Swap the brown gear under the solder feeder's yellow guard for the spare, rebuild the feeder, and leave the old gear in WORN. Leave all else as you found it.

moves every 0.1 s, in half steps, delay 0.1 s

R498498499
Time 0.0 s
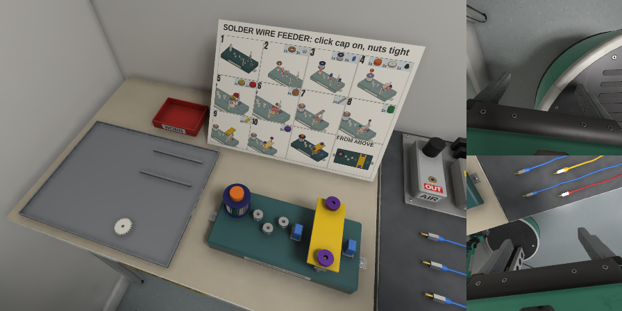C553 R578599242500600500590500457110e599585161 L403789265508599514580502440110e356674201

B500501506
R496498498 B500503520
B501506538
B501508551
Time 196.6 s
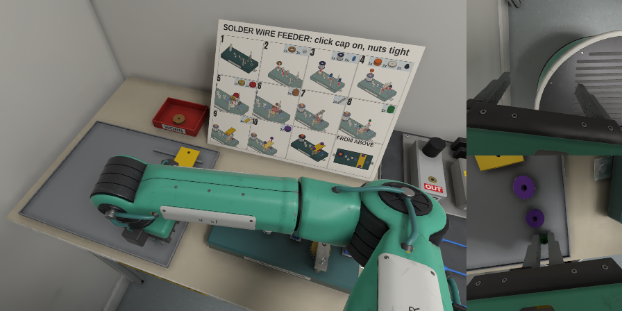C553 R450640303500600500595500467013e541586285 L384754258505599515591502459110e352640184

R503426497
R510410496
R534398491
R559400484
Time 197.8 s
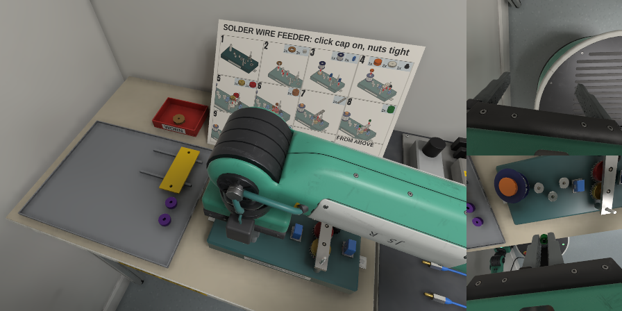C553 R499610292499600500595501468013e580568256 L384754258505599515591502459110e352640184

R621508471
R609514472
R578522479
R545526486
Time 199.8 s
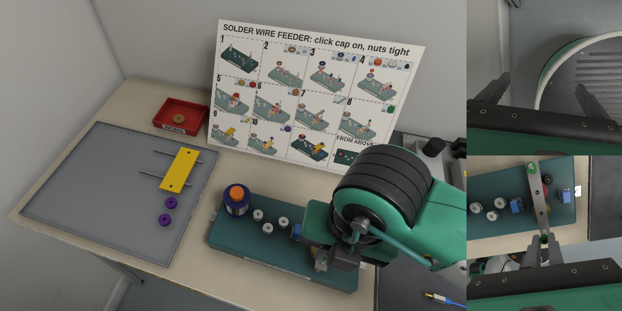C553 R528617285500600500595500468013e595565221 L384754258505599515591502459110e352640184

R497508497
R498508499
R498508499
R498508499e499496502
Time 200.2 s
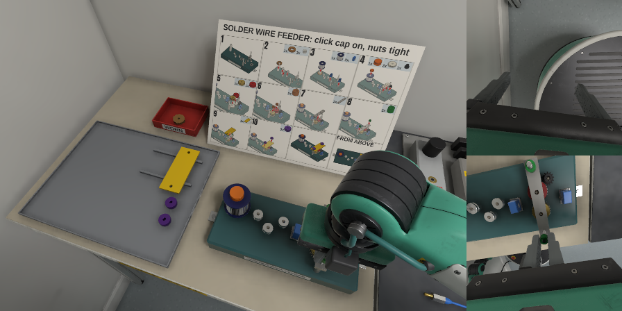C553 R528619285500600500595500468013e595566221 L384754258505599515591502459110e352640184

R498508499
R498508499
R497508497
R499508497
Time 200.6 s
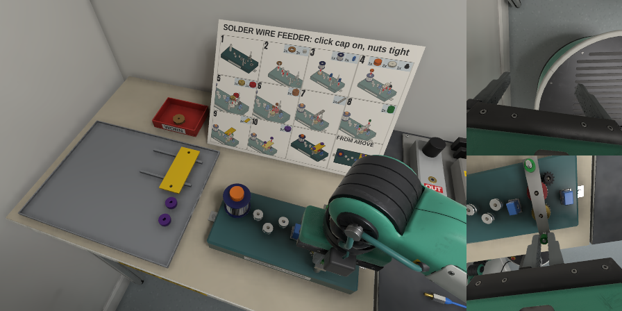C553 R528621285500600500595500468013e595566221 L384754258505599515591502459110e352639185

R498508499
R498508499
R498508499
R497506497
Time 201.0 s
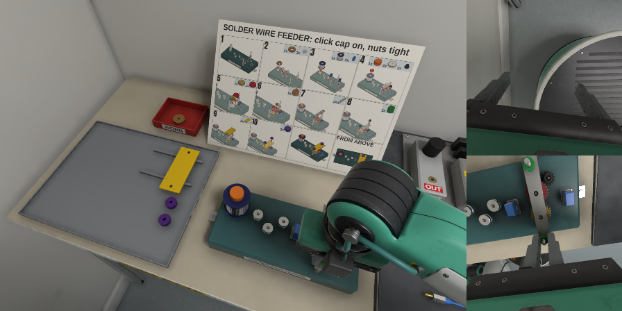C553 R528623285500600500595500468013e595567221 L384754258505599515591502459110e352639185

R497502497
hold
R498500499
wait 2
R498500499500500500514
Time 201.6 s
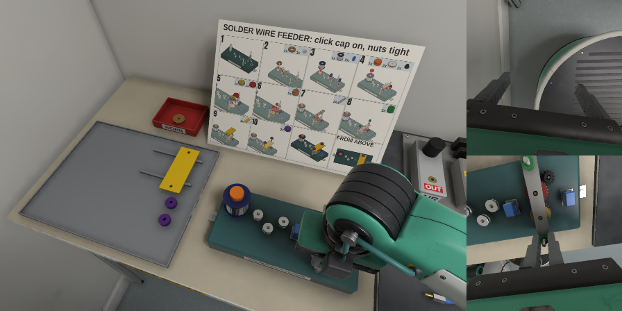C553 R528624285500600500595500468013e595567221 L384754258505599515591502459110e352639185

hold
hold
hold
R496496498
R498486499
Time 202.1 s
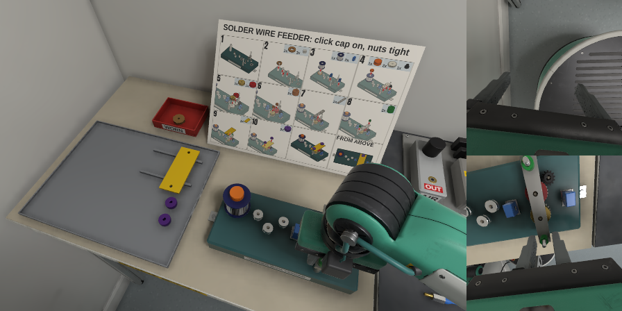C553 R528624285500600500595500468027e595567221 L384754258505599515591502459110e352639185

R498476499
R499464497
R495456502501500498540
R474452520501500498540
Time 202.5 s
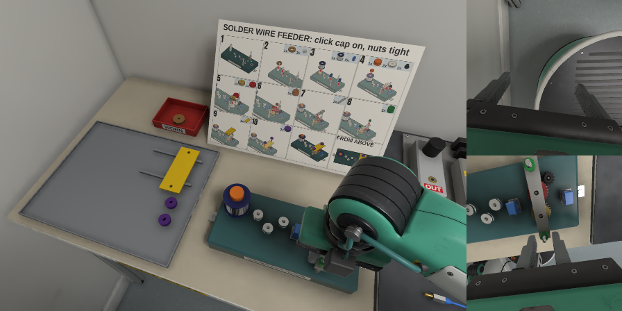C553 R528619285500600500595500468029e595565222 L384754258505599515591502459110e352639185

R448454541500500500530
R423464565
R407480576e447506630
R401492580
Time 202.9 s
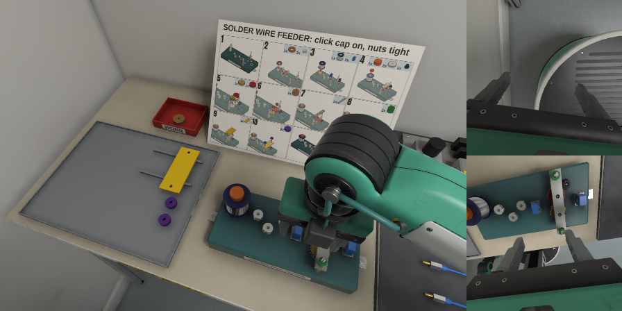C553 R516610295500600500595500468069e588566244 L384754258505599515591502459110e352639185

R400496582
R401498580
R401498580
R400500582
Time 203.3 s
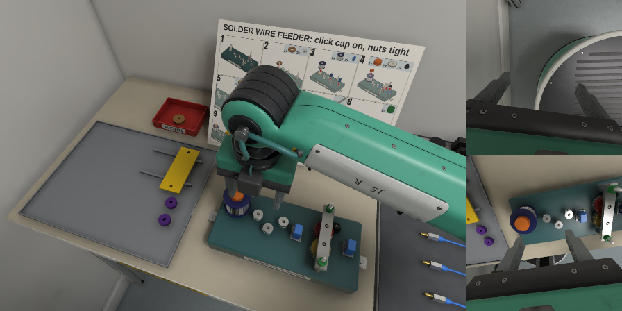C553 R497610311500600500595500468069e575567263 L384754258505599515591502459110e352639184

R402500582
R402504582
R405510581
R409532577
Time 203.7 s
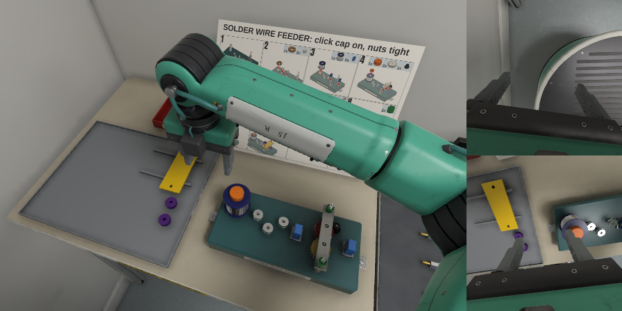C553 R473611331500600499595500468069e549568286 L384754258505599515591502459110e352639184

R419558568
R442584549
R465598531
R485586515
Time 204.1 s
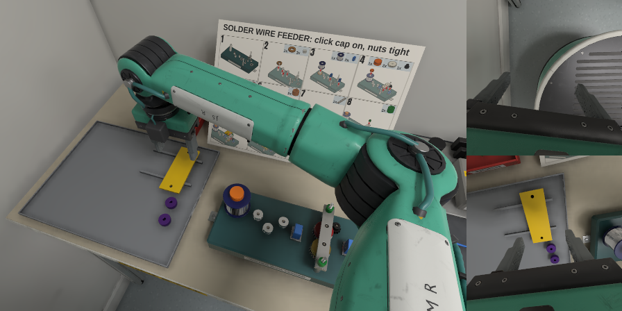C553 R458622343500600499595499468069e535572292 L384754258505599515591502459110e352639184

R497560503502498501500
R503530499
hold
hold
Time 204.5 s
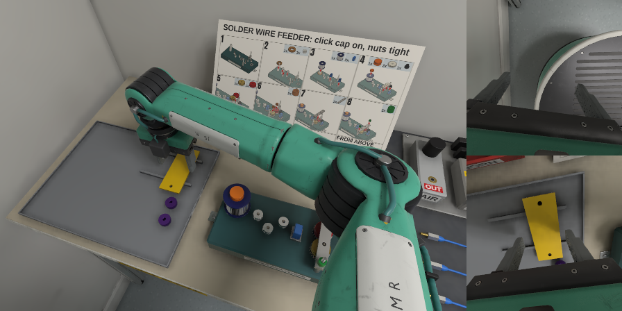C553 R456636345500600499595500468069e532579292 L384754258505599515591502459110e352639184

hold
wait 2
R503498497
R505498498
hold
